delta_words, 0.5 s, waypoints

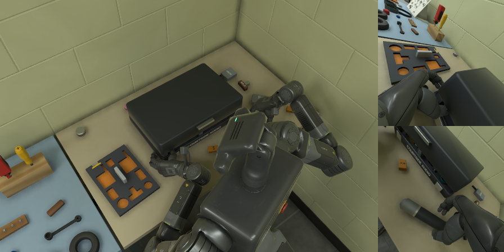R 313 1220 872, 11 98 -15, -83 17 53, 45, tips 15 17 124, 24 77 126, 6 76 125, -10 41 60, -22 40 55. L -106 1223 713, -20 46 86, 94 -16 31, 48, tips 15 -16 124, 24 -78 125, 6 -79 125, -10 -40 66, -21 -39 59. Base. Camera 1268, 0 82 57, 100 0 0

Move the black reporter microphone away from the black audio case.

R up 20 open 1t500499500i500500500m500500500r500499505l501499505 L right 0 tipaway 0 open 1t502500500i500500500m500500500r500500500l500500499 B500500500
